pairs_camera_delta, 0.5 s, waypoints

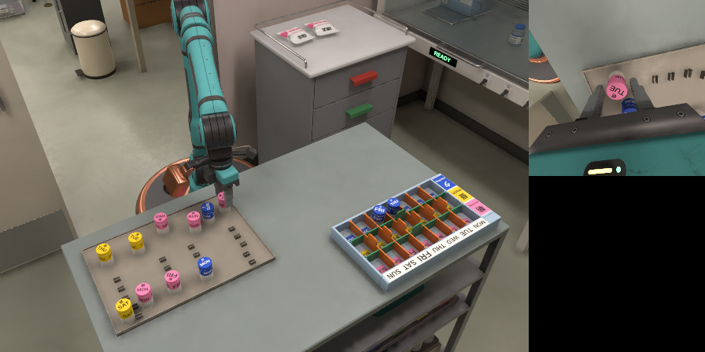R -112 58 1359, 2 76 66, 53 55 -65, 46. Base. Camera 1869, -2 -76 -65

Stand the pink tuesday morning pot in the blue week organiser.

position x=+0 y=+2 z=+2 grip=-18 | base forward=+0 left=+0 turn_left=+0.0
